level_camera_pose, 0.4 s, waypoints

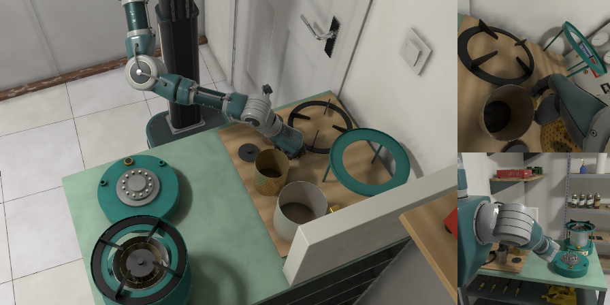R 207 1183 778, 0 100 2, 99 0 -17, 25, tips 15 25 124, 24 64 125, 6 66 125, -9 40 60, -21 39 54. Base. Camera 1212, 2 84 55, 100 -3 0
R552796444500600502599500483025t500500500i500500500m500500500r500500500l500500500 B500500500

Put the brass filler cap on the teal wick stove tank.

R552788444500600501599500485010t502517495i498491497m500492497r499502497l500501498
